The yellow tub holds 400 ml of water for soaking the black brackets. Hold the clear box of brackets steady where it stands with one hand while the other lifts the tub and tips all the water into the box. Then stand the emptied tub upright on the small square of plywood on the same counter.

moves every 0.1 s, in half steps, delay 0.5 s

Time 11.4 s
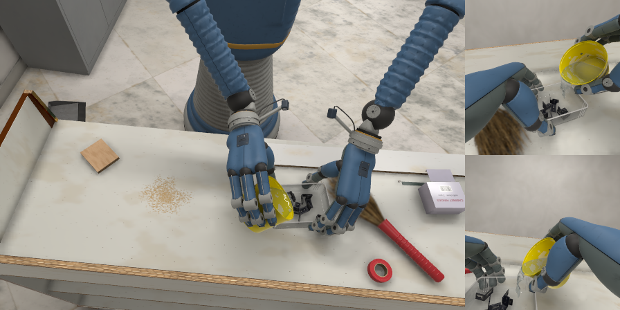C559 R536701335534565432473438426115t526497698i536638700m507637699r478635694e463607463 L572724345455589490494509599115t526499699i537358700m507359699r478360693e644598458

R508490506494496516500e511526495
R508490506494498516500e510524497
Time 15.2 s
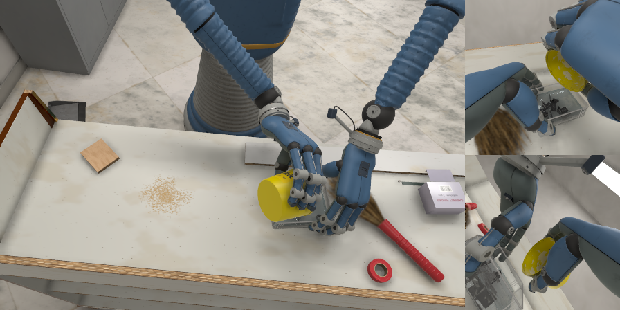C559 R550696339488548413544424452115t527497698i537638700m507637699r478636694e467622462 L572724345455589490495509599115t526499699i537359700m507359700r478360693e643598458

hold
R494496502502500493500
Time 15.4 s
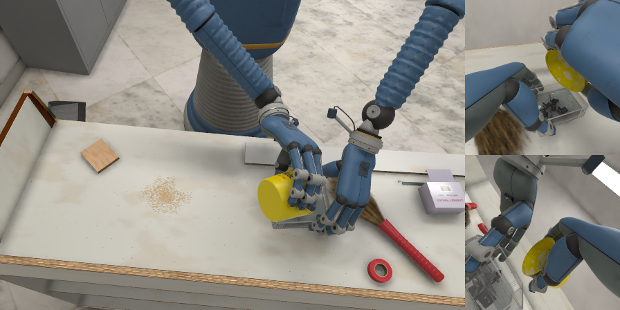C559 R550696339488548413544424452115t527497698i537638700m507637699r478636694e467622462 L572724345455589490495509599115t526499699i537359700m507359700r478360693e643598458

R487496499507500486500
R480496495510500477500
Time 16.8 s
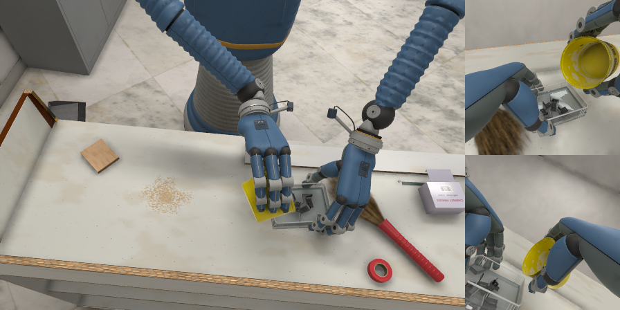C559 R537695340510564424504423436116t526496699i536639700m507637700r478636694e447622461 L572724345455589490495509599115t526499699i537359700m507359700r478360693e644598458

R379496543507522463500e409524523
R379498543505522464500e406524529
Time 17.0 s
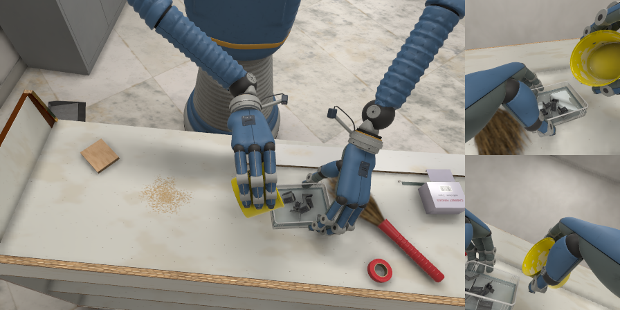C559 R529694342515565426491426433116t526496699i536639700m507637700r478636694e439621461 L572724345455589490495509599115t526499699i537359700m507359700r478360693e644598458

R377502544505522464500e409532531
R377500544505524464500e409534537
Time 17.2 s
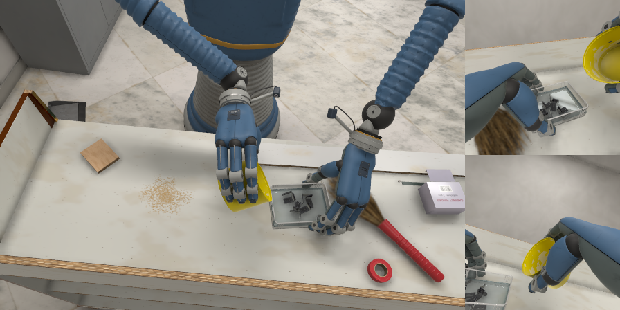C559 R520692346518566427478430432116t526496699i536639700m507637700r478636694e430621462 L572724345455589490495509599115t526499699i537359700m507359700r478360693e644598458

R377500544503524464500
R379500543500524463500
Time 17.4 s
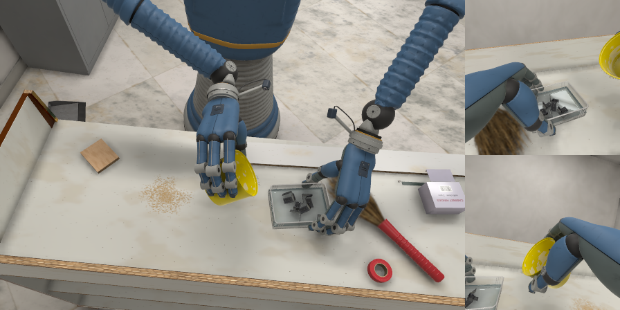C559 R510691349521565427465435432116t526496699i536639700m507637700r478636694e420622464 L572724345455589490495509599115t526499699i537359700m507359700r478360693e644598458

R380506545500522463500
R379502543498524461500e422536550
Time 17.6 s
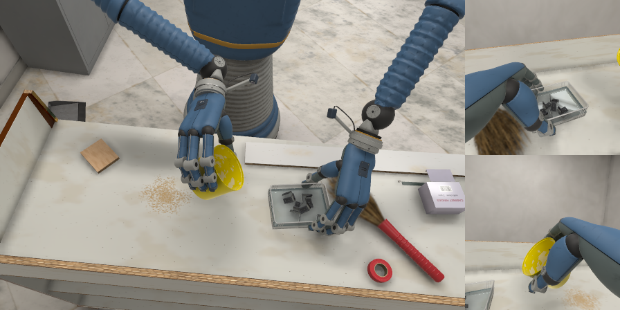C559 R499691353524563426454441434116t526496699i536639700m507637700r478636694e411624467 L572724345455589490495509599115t526500699i537359700m507359700r478360693e644598458

R380502545496524462500e425538553
R380504547494524462500e428540557
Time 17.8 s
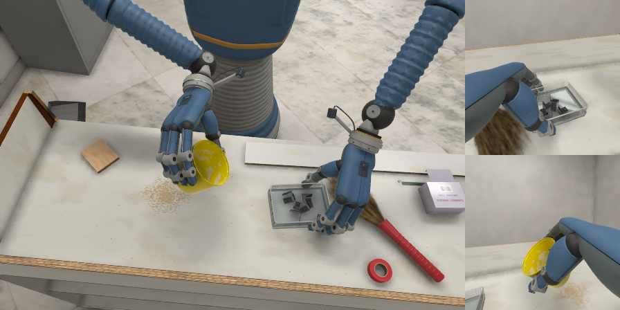C559 R489691357526561425442448437116t526496699i536639700m507637700r478636694e402626471 L572724345455589490495509599115t527500699i537359700m507359700r478361693e644598458

R380502545493522465500e431536560
R382504545493522465500e432536564
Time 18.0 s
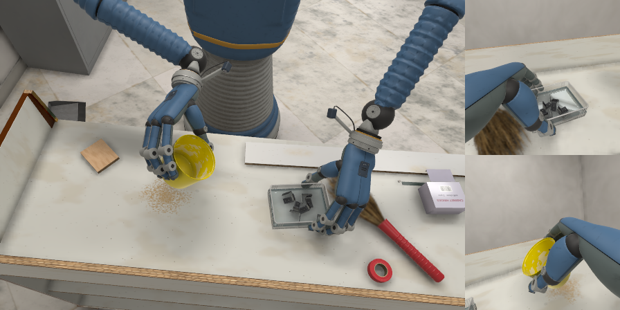C559 R478692361528558424432455442116t526496699i536639700m507637700r478636694e394628475 L572724345455589490495509599115t527499699i537359700m507359700r478360693e644598458

R382502545490524463500
R382504546488524464500
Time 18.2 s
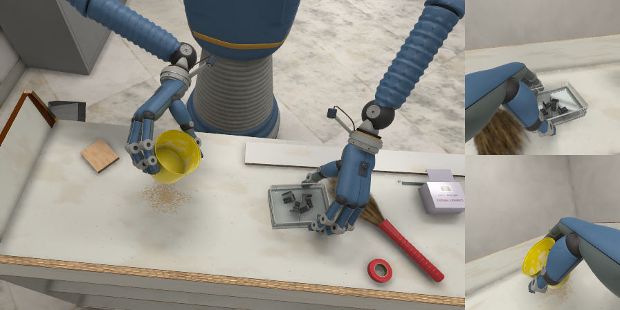C559 R468692364529554421423464447116t526496699i536639700m507637700r478636694e386630480 L572724345455589490495509599115t527499699i537359700m507359700r478360693e644598458

R382502546486524464500
R382504546488524472500
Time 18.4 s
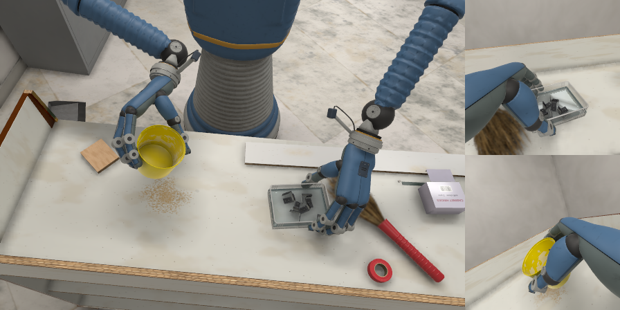C559 R458692368529549418416472453116t526496699i536639700m507637700r478636694e378634485 L572724345455589490495509599115t527499699i537359700m507359700r478360693e644598458

R382504546491524482500e458520559
R384512546496524493500e466516551
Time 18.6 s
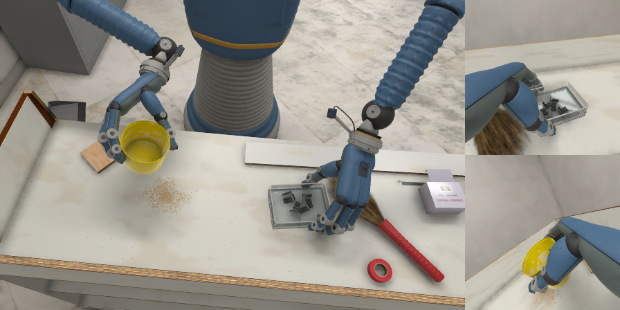C559 R447692372529544415411481459116t526496699i536639700m507637700r478636694e371636492 L572724345455589490495509599115t527499699i537359700m507359700r478360693e644598458

R390520544499524498500e474516542
R408536535500520500500
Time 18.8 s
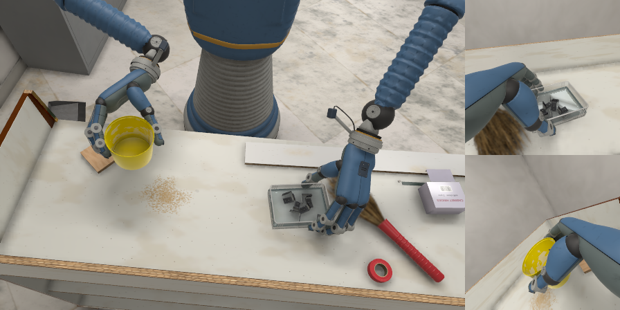C559 R437692375528538412406491467116t526496699i536639700m507637700r478636694e365639498 L572724345455589490495509599115t527499699i537359700m507359700r478360693e644599458

R435548526
R462550514
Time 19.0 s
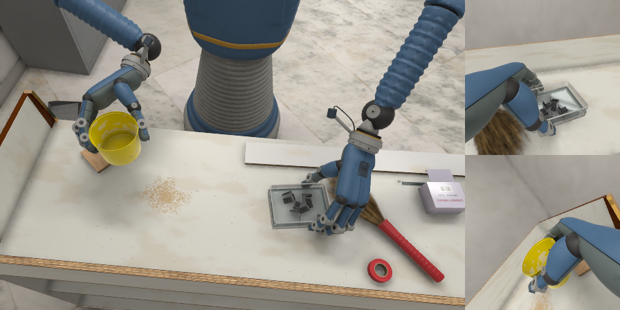C559 R426692379524532409404498474116t526496699i536639700m507637700r478636694e360640504 L572724345455589490495509599115t527499699i537359700m507359700r478360693e644599458

R484542509500504500500
R497524503
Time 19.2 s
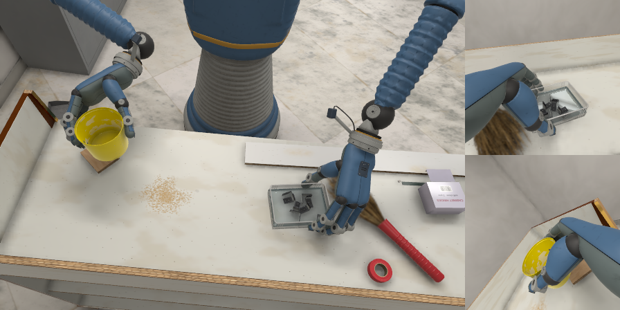C559 R415693383519531407402500481116t526496699i536639700m507637700r478636694e356642510 L572724345455589490495509599115t527499699i537359700m507359700r478360693e644599458

hold
hold
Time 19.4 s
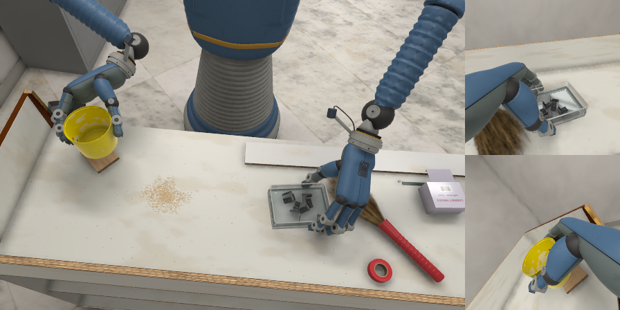C559 R407697386513531406401501486116t526496699i536639700m507637700r478636694e354642514 L572724345455589490495509599115t527499699i537359700m507359700r478360693e644599458

hold
R501506504
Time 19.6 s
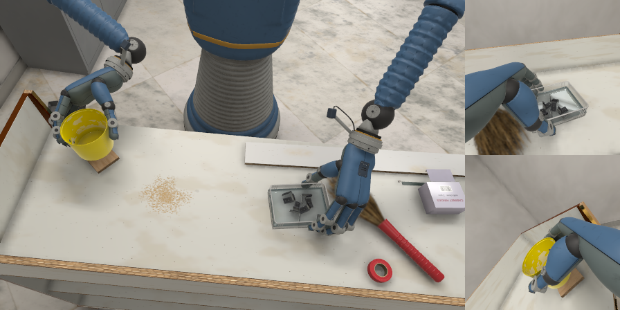C559 R404702387513531406401500487116t526496699i536639700m507637700r478636694e353644516 L572724345455589490494509599115t527499699i537359700m507359700r478360693e644599458

R502518506
R502534506t498519502i500485500m501492500
